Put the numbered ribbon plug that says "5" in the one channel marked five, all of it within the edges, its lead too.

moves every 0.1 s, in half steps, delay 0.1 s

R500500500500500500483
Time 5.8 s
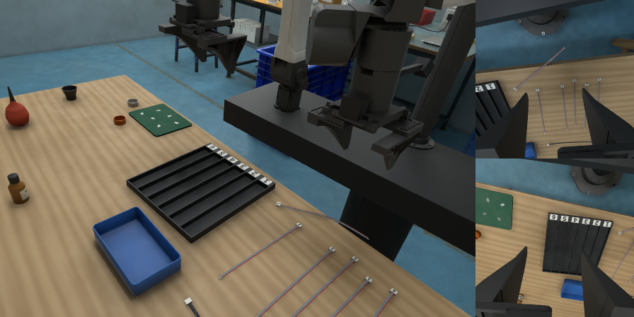C534 R493559415500600499574500433075 L557572367499600500573500432075

R504504496500504502500 L500500490500498500500
R510510488498508504477 L497502476500492500500
R521520475498518506500 L497502448500484500500
R535530461496528510484 L498500414500474500500
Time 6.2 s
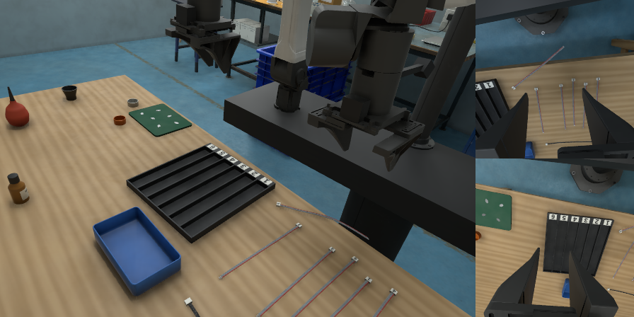C534 R495560413498600499571500430041 L556572364499600500576500435075

R545540451496536514500 L501500390500466500500
R549544445496540516500 L505498382500462500500
R550546441496542518500 L509498396500466500500
R550546439494542518500 L508496420502474502500
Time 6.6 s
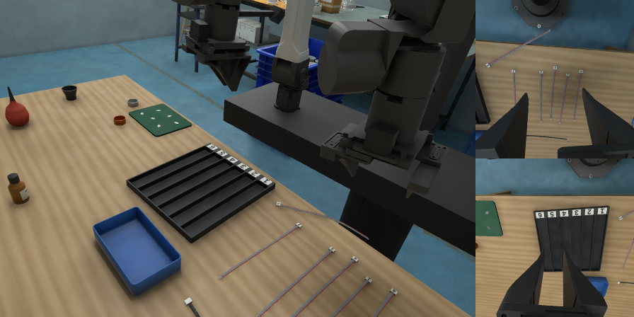C534 R503567404490599498554504416025 L557572345500600499587500451075

R552548439494542518500 L507496448502484502500
R552548439494542518500
R554548440494542518500 L502496488500496500500
R554548440496544516500
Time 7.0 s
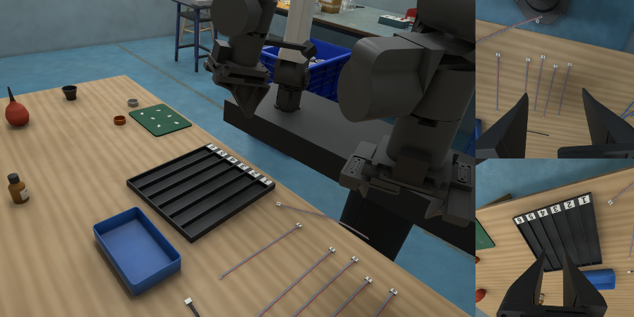C534 R512575393479598498530505405025 L558572338500600500591500458075

R554550440496542516500 L498496500
R552552443496542516500
R551556445498542516500
R549562447498542516500
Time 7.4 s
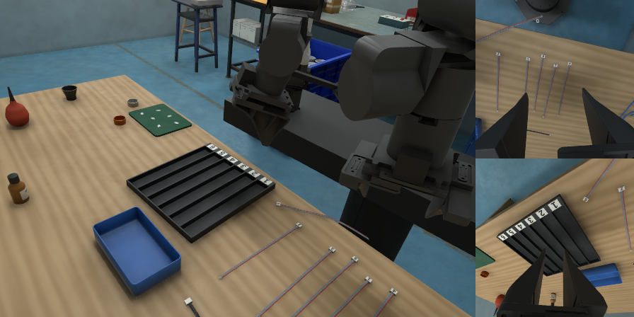C534 R521584383470595503505504400025 L558572338500600500591500458075

R545568449496540516500
R541576451494538516500
R533570459494532514500
R523554469496524510500
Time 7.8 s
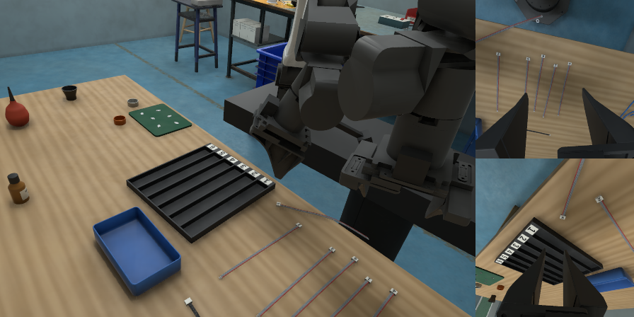C534 R528596375463593508482502402025 L558572338500600500591500458075

R514534482498514508500
hold
R504508496500502502500
hold
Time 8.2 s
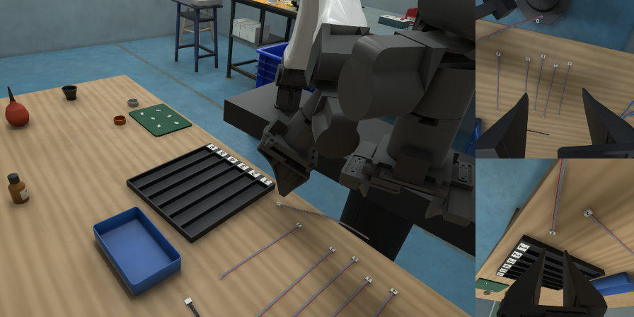C534 R529600373461591510476501403025 L558572338500600500591500458075

hold
R500506498
R498514504500498498500
R498526512500496498500
R498536518500494496500
R496536516
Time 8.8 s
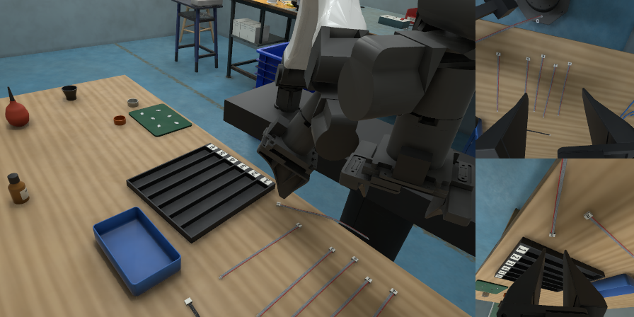C534 R529602374462592510477501403025 L558572338500600500591500458075

R496530510
R498524504
R500520502
R500520502
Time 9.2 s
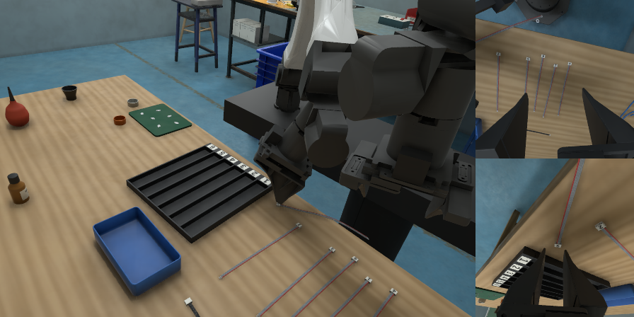C534 R529607376462592508478500402025 L558572338500600500591500458075

R500518504
R500514504
R498510502
R498508500
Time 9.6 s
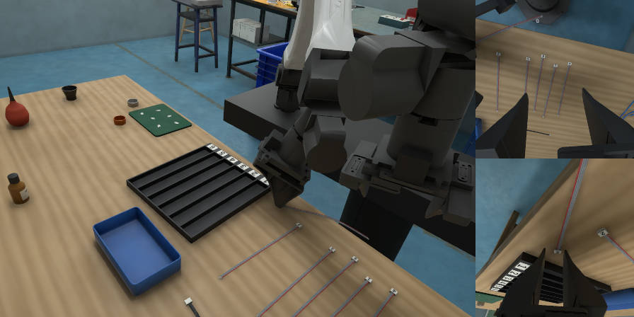C534 R529609376462592508478500402025 L558572338500600500591500458075

hold
R500506502502500498483
hold
hold
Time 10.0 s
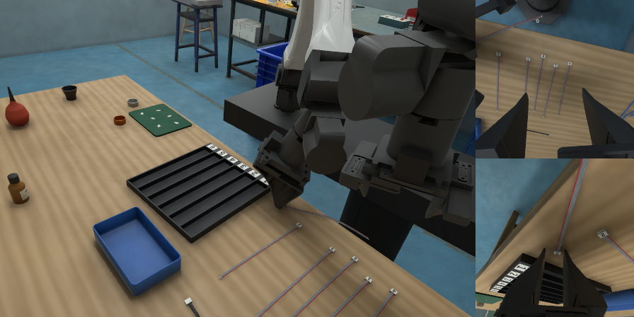C534 R529610376462592508478500402012 L558572338500600500591500458075

hold
hold
R500506502502500500497
hold
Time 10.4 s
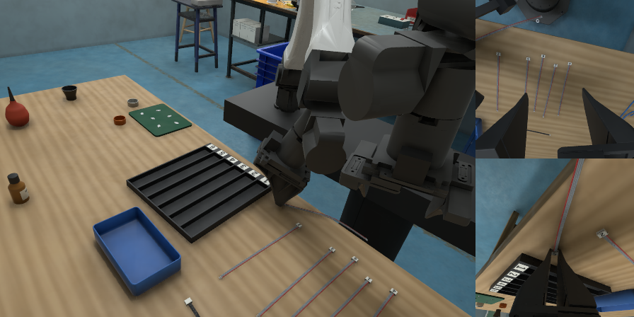C534 R529610376462592508478500402009 L558572338500600500591500458075

hold
R502494502502498500500
R504478500502496502500
R508446498500490504500
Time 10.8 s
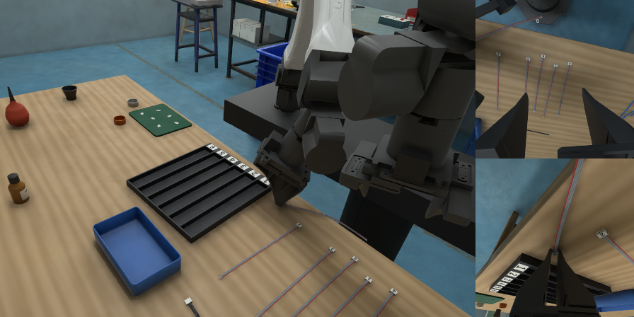C534 R529609376462592509479501402009 L558572338500600500591500458075

R514414494498484506500
R518386492498480506500
R520372491498478508500
R520368495498476508500
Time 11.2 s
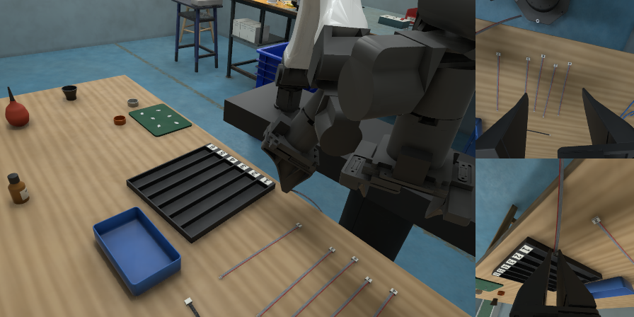C534 R531595375459591505488500401009 L558572338500600500591500458075

R518368500500474508500
R506372506500470510500
R488380510498464510500
R461400519496460510500
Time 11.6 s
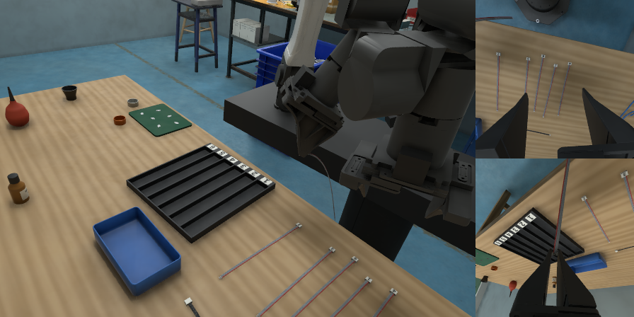C534 R533574375454589498503500400009 L558572338500600500591500458075

R441424524496456510500
R417452528496456508500
R401478531494456508500
R391496535496454508500
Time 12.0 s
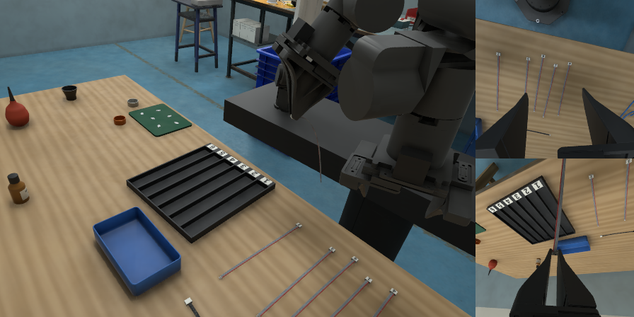C534 R523562378452586484528498404009 L558572338500600500591500458075

R391502537496454506500
R391502537494454506500
R393500539494454506500
R395500539494456506500
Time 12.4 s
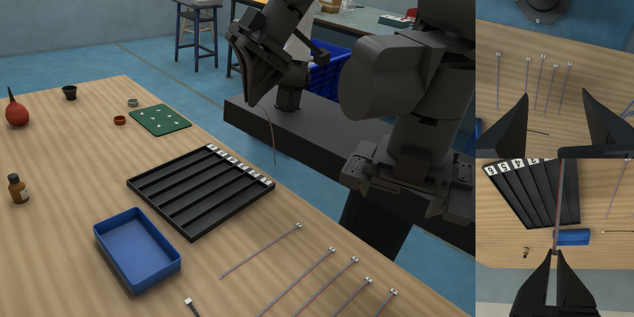C534 R504562384455584470553497415009 L558572338500600500591500458075

R397500539496460506500
R407500535496468504500
R419498530496478504500
R439502522
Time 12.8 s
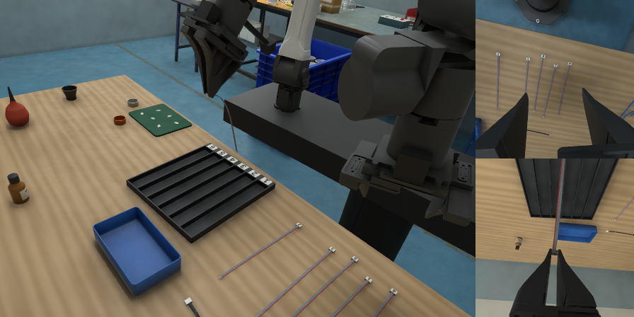C534 R487562390461582458570498429009 L558572338500600500591500458075

R456504515
R474502507
hold
hold
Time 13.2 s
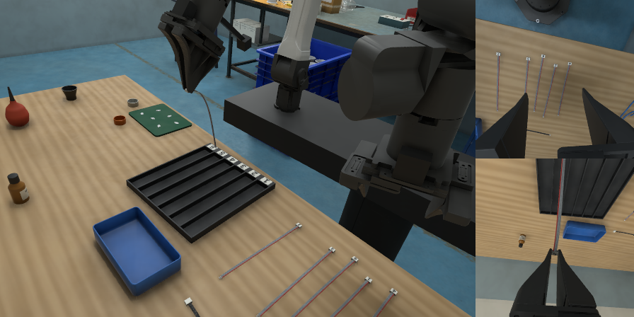C534 R481563393462582457572498431009 L558572338500600500591500458075

hold
R492506494
R490518492498498502500
R488536490
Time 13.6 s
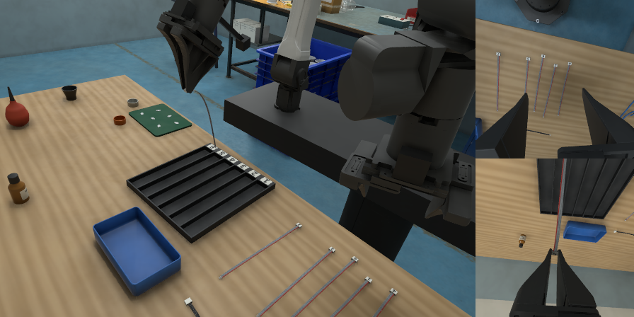C534 R480563393461582457572498431009 L558572338500600500591500458075

R488552488498498502500
R483564478498498502500
R479568471498498502500
R469570463
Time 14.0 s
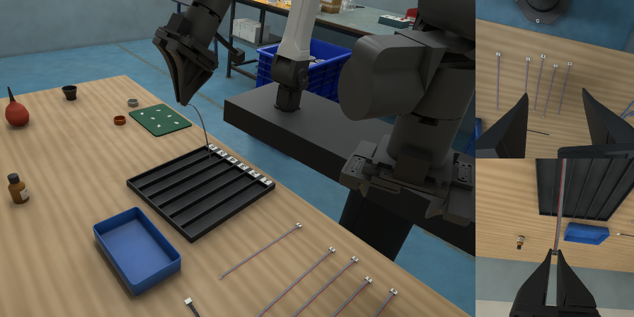C534 R478572390461580456573498432009 L558572338500600500591500458075

R465570457
R461574455500498502500
R461578457
R463578457
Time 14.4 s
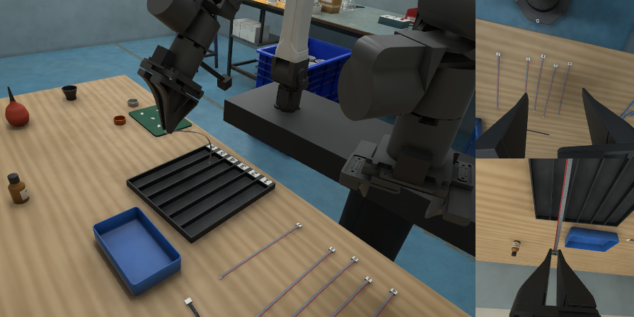C534 R471583383460580455573498432009 L558572338500600500591500458075

R465578459
R469574463498500502500
R475570469
R481556478
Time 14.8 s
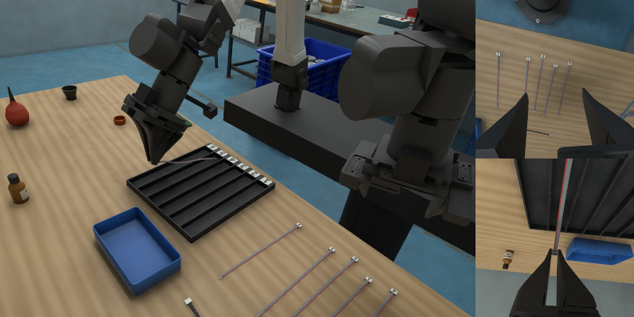C534 R466596377460580455574499432009 L558572338500600500591500458075

R488542488
hold
R500512496
hold
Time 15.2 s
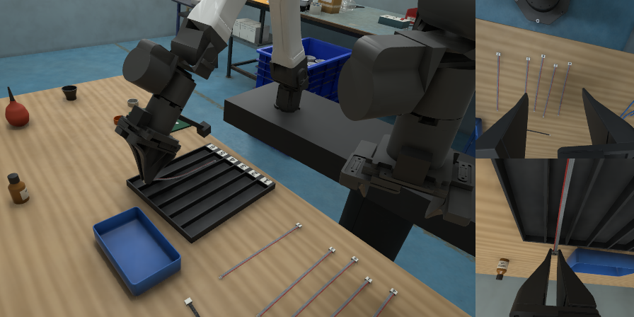C534 R464602375459579454574498432009 L558572338500600500591500458075

hold
R506518506
R512526510
R512532512500500500500
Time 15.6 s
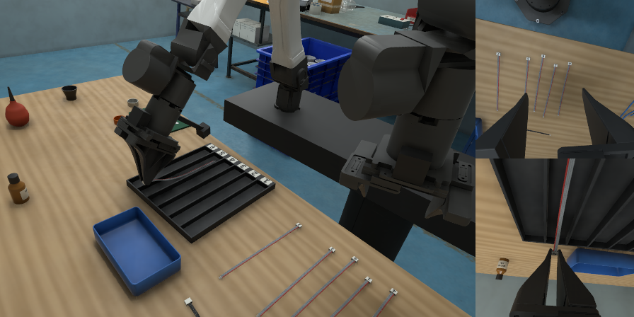C534 R464603375459579454574499432009 L558572338500600500591500458075

R508530508
R504526502
R502520500
R502518502
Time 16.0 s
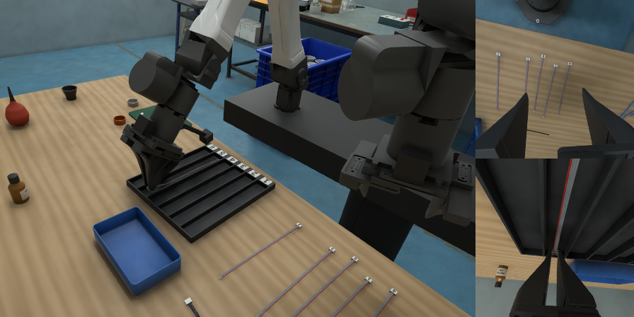C534 R465608376459578453574498432009 L558572338500600500591500458075

R504516502
hold
R504512504
hold
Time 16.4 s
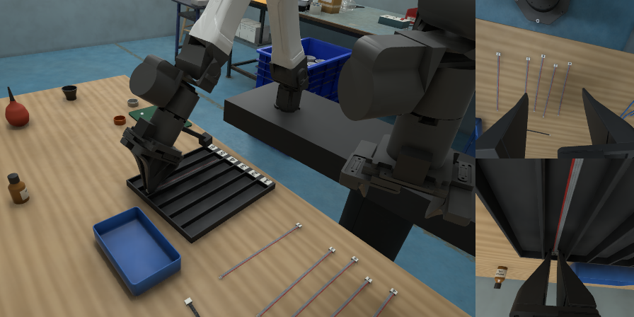C534 R465608375458578453574498432009 L558572338500600500591500458075

hold
R502510500
R500510496
R498508496
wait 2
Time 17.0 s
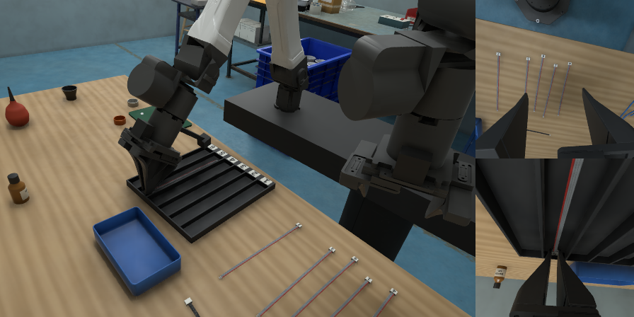C534 R464608375458578453574498432009 L558572338500600500591500458075

R504508502504498498505
hold
hold
R504500504502500498500
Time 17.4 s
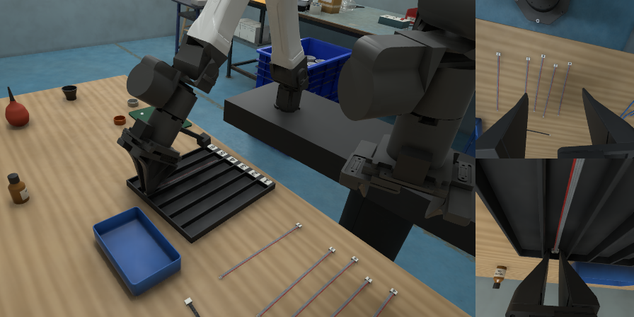C534 R464608375459578453574499433014 L558572338500600500591500458075

R506488504
R508466502
R504444502502500500540
R508426506500500500540
R518424516498500502540
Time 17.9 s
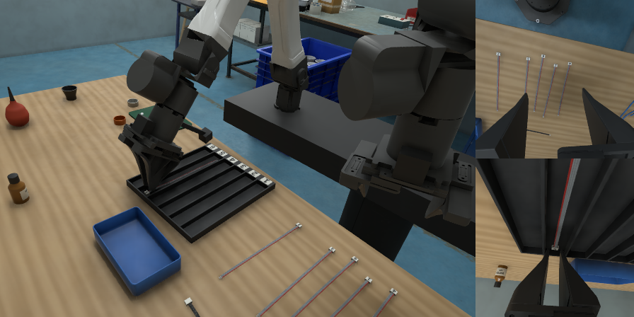C534 R465603376460579454574499433035 L558572338500600500591500458075

R539436537498500502529
R554450557
R566462572
R570468574
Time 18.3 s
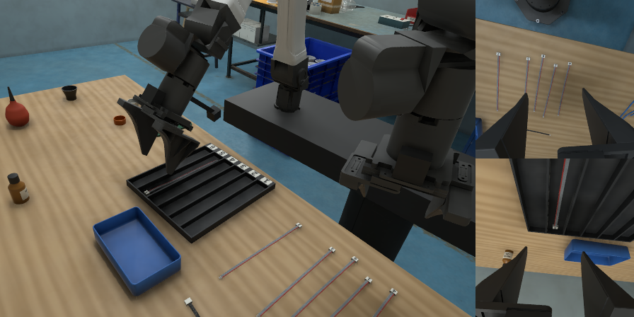C534 R471592382459578453574499433075 L558572338500600500591500458075

R568470570
R560472564
R547478551
R535488535
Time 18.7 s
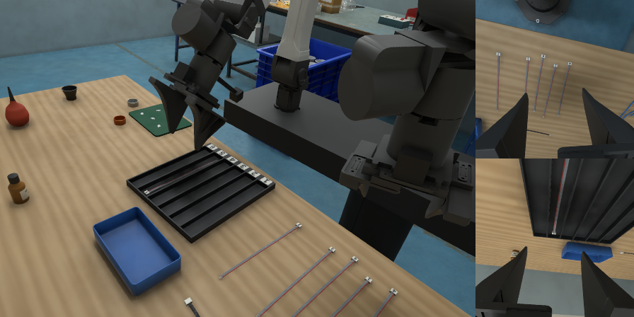C534 R482587393459578453574499433075 L558572338500600500591500458075

R521496521
hold
hold
R504500502
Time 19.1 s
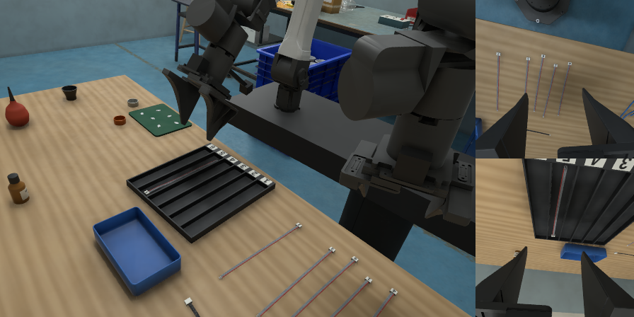C534 R485586396459578453574499433075 L558572338500600500591500458075

hold
hold
hold
hold
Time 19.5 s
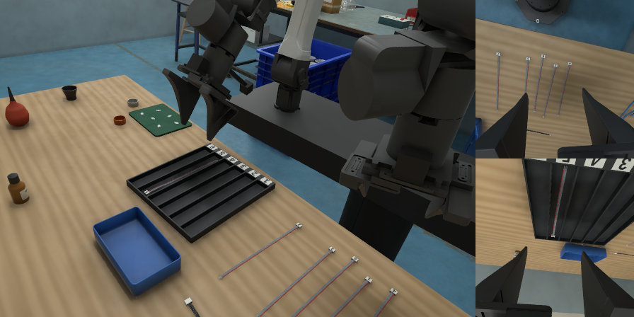C534 R485586396459578453574499433075 L558572338500600500591500458075

hold
hold
hold
hold
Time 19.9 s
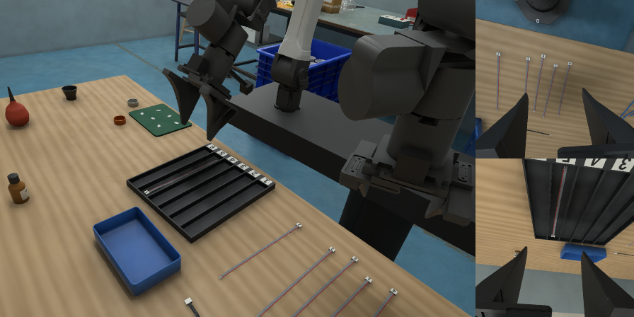C534 R485586396459578453574499433075 L558572338500600500591500458075

done
